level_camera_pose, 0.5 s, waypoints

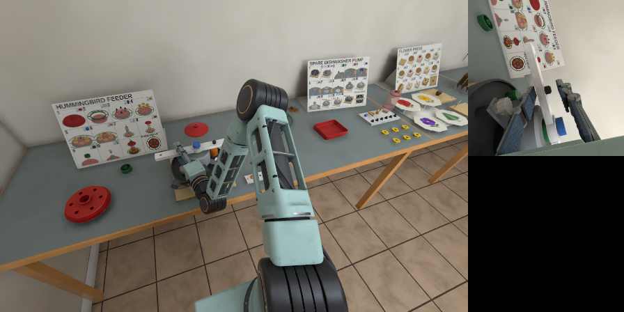R -220 565 585, -55 0 84, 1 -100 1, 46. Base. Camera 727, 0 71 70, 100 0 0
R445641396445500584501400501046 B500500500

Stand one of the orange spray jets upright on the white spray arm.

R448641392445502584500400502046
